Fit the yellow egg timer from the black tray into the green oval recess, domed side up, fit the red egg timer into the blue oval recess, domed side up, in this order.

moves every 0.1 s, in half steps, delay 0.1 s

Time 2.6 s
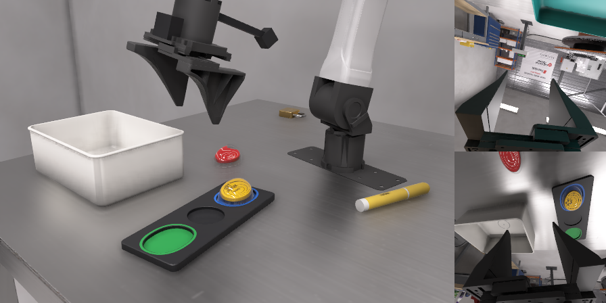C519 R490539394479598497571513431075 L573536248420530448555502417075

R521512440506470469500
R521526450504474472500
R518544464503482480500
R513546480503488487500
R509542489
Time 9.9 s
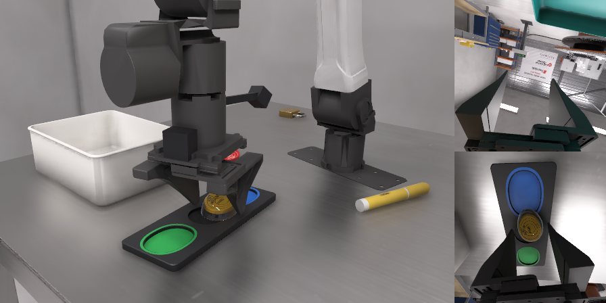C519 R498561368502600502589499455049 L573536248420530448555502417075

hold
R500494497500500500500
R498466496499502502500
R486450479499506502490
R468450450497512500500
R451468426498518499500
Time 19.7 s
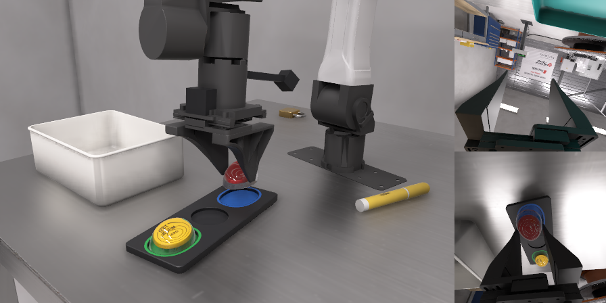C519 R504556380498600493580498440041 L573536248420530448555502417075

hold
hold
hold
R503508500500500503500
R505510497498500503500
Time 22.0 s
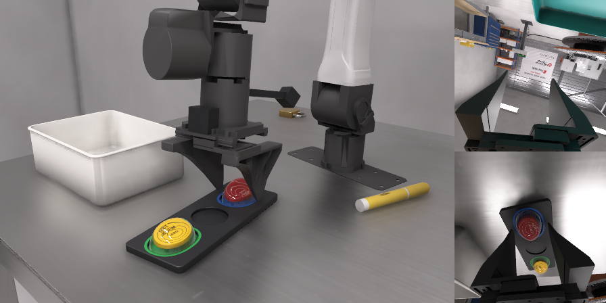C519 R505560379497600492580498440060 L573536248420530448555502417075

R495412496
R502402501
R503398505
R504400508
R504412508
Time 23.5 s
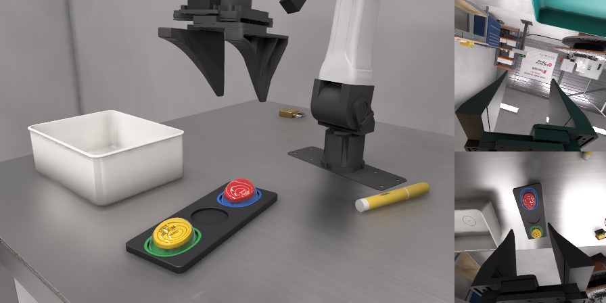C519 R505529380496600492581498441060 L573536248420530448555502417075

hold
hold
hold
hold
hold
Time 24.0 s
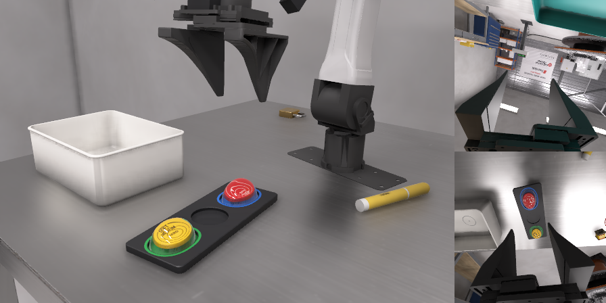C519 R505529380496600492581498441060 L573536248420530448555502417075

done
